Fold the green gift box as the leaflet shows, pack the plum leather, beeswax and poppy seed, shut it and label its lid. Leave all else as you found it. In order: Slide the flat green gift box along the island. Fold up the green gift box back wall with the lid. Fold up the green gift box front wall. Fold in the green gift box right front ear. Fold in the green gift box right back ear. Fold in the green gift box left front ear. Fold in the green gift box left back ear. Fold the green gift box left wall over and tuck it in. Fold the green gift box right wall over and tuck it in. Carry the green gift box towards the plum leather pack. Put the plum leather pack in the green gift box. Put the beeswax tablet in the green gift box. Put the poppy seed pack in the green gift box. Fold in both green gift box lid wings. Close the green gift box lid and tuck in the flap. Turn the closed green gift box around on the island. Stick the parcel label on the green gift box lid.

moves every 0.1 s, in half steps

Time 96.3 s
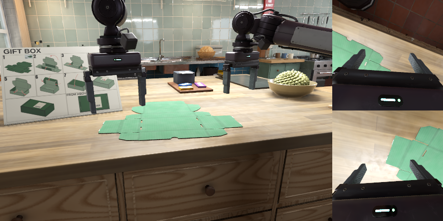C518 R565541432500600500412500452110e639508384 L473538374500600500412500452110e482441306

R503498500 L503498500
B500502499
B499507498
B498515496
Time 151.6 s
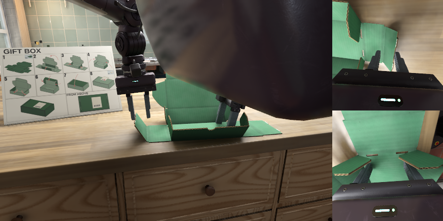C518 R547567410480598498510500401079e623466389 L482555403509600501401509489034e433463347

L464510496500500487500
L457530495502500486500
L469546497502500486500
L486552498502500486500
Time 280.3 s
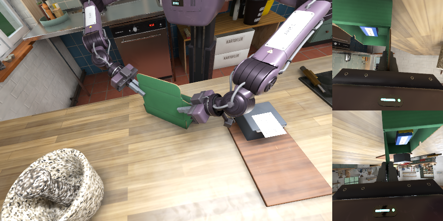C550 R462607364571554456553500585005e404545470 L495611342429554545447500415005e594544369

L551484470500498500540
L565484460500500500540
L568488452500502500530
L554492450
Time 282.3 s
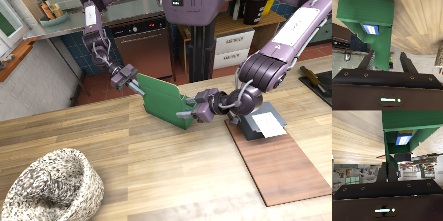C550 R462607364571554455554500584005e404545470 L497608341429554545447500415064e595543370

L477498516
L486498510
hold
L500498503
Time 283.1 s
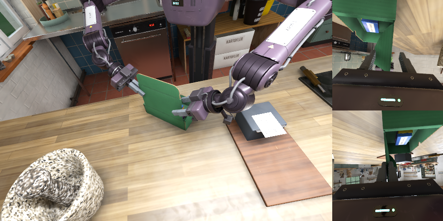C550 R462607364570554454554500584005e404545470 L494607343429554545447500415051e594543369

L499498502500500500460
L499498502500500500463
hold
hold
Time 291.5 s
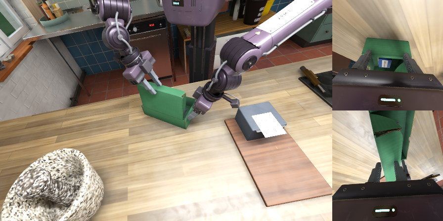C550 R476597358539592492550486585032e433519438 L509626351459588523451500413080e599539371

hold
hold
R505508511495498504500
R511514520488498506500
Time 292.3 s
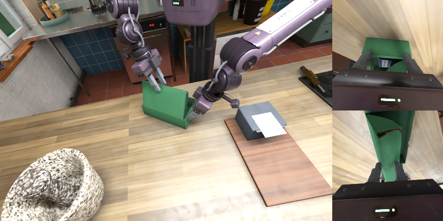C550 R480601365531593479549504587033e424519445 L509626352458588523451500413080e599540371

R519534533479500512497
R515538530479500512500
R513540526479500512500
R512542525480500511496
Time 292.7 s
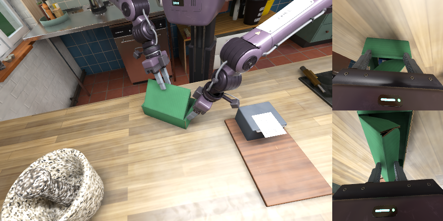C550 R484608371522590464548522585031e420521448 L509626352458588523451500413080e599540371

R509542521480500511490
R506540516483500510507
R505536511488500506500
R505534511492500504513
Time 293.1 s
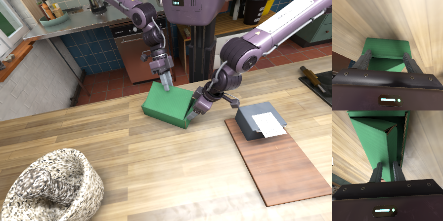C550 R486615375517587453546536582029e419525448 L509626352458588523451500413080e599540371

R505528513499500502500e506508492
R507522517504500498500
R508532523515500493500
R510542524522498489500
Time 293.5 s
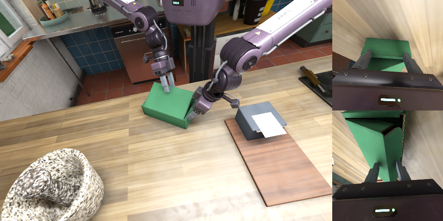C550 R487617376516586451546537580043e419525448 L509626351458588523451500413080e599539371

R510552524529498486507
R510562524533498484500
R508568523531496487500
R509572526
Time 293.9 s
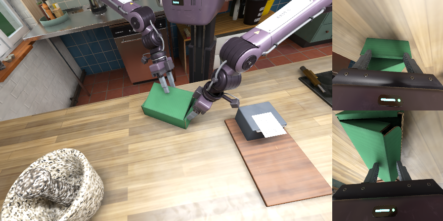C550 R487617376522588458549528582044e419527448 L509626352459588523451500413080e598539371

R501502498500500500500 L500502497500500500500
hold
R501504496
hold
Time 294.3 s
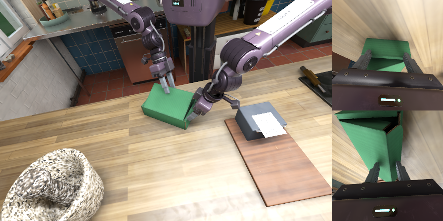C550 R487617375521588458549528583041e418527448 L509626351459588523451500413080e599540371

hold
R496492502494500505500 L501504506
R494484501490498510492 L501506506
R491484499491498509500 L501508506
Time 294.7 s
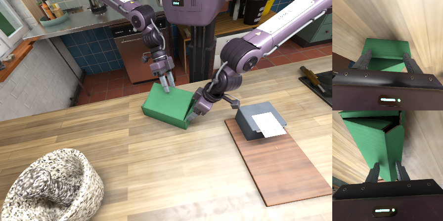C550 R487616375520587456548531582040e419526448 L509626351458588523451500413080e599539371

R490488493495498507500
R488494489e505490496
R490496486500500500497
hold
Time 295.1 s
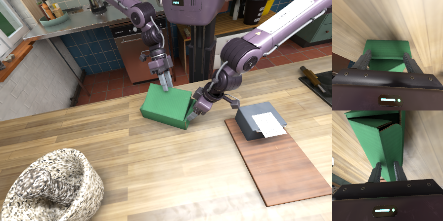C550 R485613374517587454546534582031e419523448 L509627351458588522451498413080e599539371

hold
hold
L501510506
L501512506
hold
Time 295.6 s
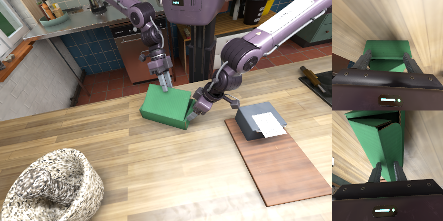C550 R485613373517587454546534582031e419523448 L508627351457588522451498413080e599540371

R498502499500498500503 L502514504
R498504496500492500500
R495504494498486499500
R494506491498488499500
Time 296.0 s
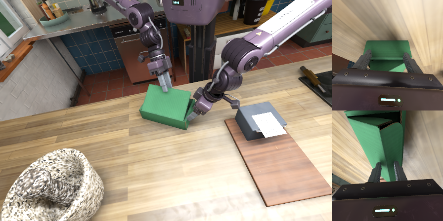C550 R485613373520587455541534584034e418524449 L508627351457588521451497413080e600540371

R494508491
hold
hold
hold
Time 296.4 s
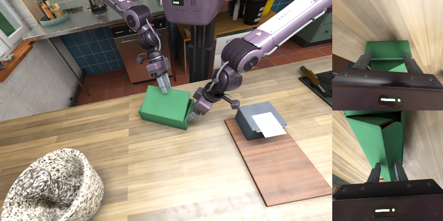C550 R484614372521587456539534585034e418524449 L508627350457588521451497413080e600540371

R500500497 L503508507507496480500
L500504507508492464500
L497504508502488462500
L500508507492486465500
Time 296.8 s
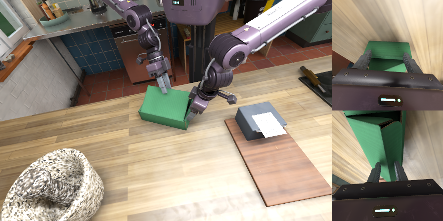C550 R484614372521587456539534585034e418524449 L508626351471594520456506410080e592537368

L501512506486490471500
L504516505483494476500
L504518505487496484500
L504520505492498490500
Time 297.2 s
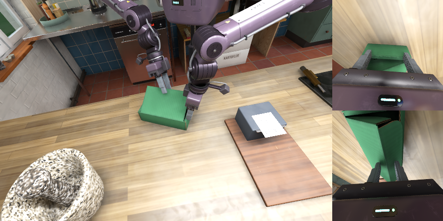C550 R484614372521587455539534585034e418524449 L507626351485599506462500407080e586535367

hold
L504520505500500497500
hold
hold
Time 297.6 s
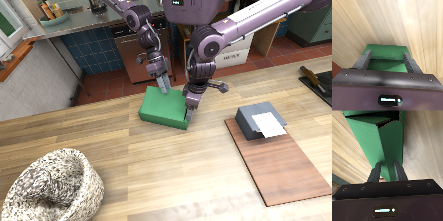C550 R484614372521587455539534585034e418524449 L507626351486599505462499407080e585535366

R501498496500492500500 L505522503
R499496492500486500500 L505524503
R497498490
R495504489
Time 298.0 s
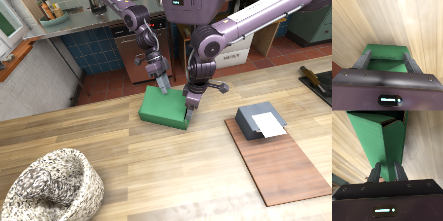C550 R484614371524587457534534588035e418524449 L507626351486599505462499407080e585535366

R495506489
R495506489
hold
hold
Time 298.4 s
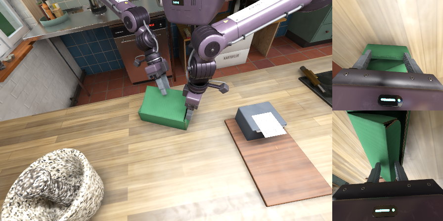C550 R483614370524587457534534588035e419525448 L507626351486599505462499407080e585535366

hold
R498508499497500500500
R499514502494500501500
R499518504493500503500
R501520506496500502504
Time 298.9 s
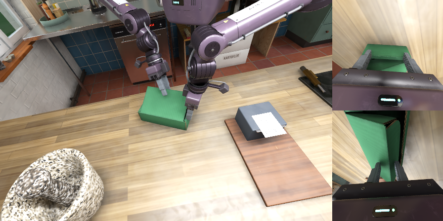C550 R484616371523586455534536587034e418526449 L507626351486599505462499407080e585535366

R504522512500500500500
R505520518506500499505e502504497
R505522518512500496500e503504495
R506524516519500494500e507510490
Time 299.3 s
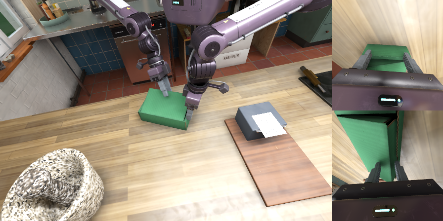C550 R484620373524587457534535588035e418527448 L507626351486599505462499407080e585535366

R503526510523500492500e513510485
R501526506523500492500
R500520503515500493500
R500512500
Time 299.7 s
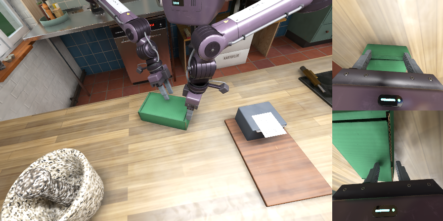C550 R485625375529591471535518592041e420530446 L507626351486599505462499407080e585535366

hold
hold
hold
R499494502
R499484502502500501492 L504522505
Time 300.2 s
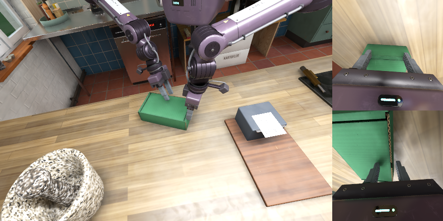C550 R485626375530591471535518592040e420530446 L507626351486599505462499407080e585535366

R499468502 L504520505
R498454506500500500479
R495446511502508501500 L504518505
R491446513508516503472 L504518505500502497500
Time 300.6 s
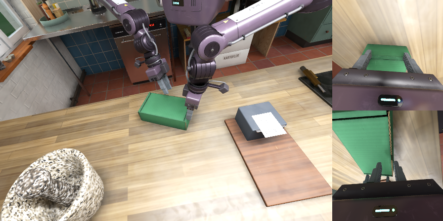C550 R484616376528592471538517591022e419525448 L507626351486599505462499407080e585535366

R486450517512524504500 L501518498498510496500e481494496
R479454522514528505492 L497518490499518494500e467494494
R473458528514530505500 L491518481497528493500
R468462529514528505500 L488518479499534492500
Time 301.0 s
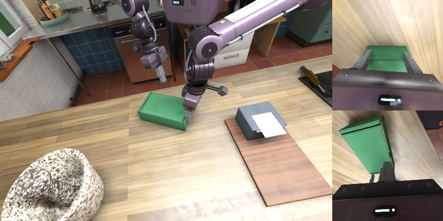C550 R481607380521594475552511584000e418519451 L507626349487599505454499411079e581534366

R467470526512524504500 L485516480499536492500
R472478522509518501500e497480515 L484516484500536493500
R484490516506510502500 L485516487500536493500
L484516489500536493500
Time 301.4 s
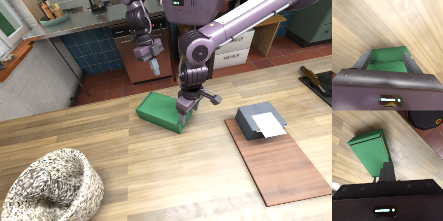C550 R475601385514597479566506575000e418514454 L503626344492600504431497428080e574532365

R499500502 L482516490500536493500
L481518492500536493500
L479518495499536492500
L478516497499538492500
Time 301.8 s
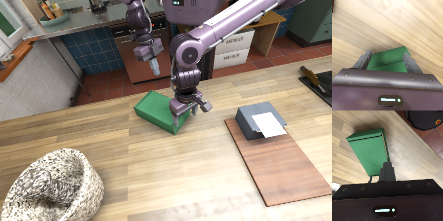C550 R475601385514597479566506575000e418514454 L499626340495600503415497448080e566531365

L477518498500538493500
L477518498499536494500
L477518501497536493500e448494508
L476518503497538493500e445498508
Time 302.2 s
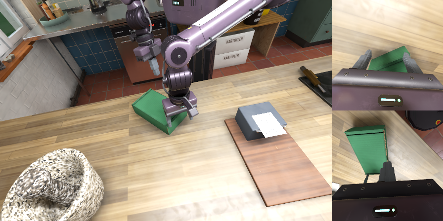C550 R475601385514597479566506575000e418514454 L494626338497600500404497472080e559528366

L475518504497538493500e450502509
L475518507497538493500
L477518508497538493500
L476518510497538493500
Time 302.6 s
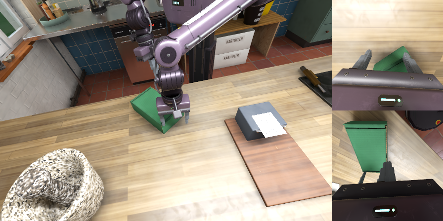C550 R475601385514597479566506575000e418514454 L489626337497600497400497499079e553527367

L475518512496538495500
L475518514496536495500
L479518517496536495500
L477520518496538495500
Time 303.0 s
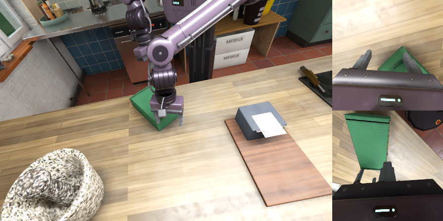C550 R475601385514597480566506575000e418514454 L483626338496600495403497524080e549526368

L479520519496538495500
L478520521496538495500
L479520522496538495500
L481520523495538497500
